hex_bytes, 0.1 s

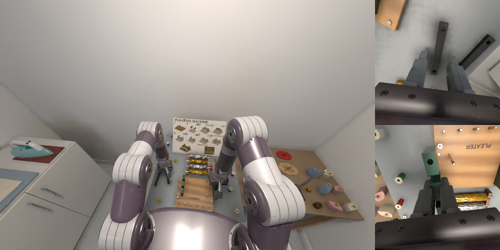R 163 758 278, 0 100 1, -100 0 -2, 16. L -146 865 406, 1 100 -1, -97 0 -25, 36. Base. Camera 919, 0 69 72, 100 0 0

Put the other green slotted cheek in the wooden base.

7AA86F7F0802806860EEE8008008008008008009C9800800800
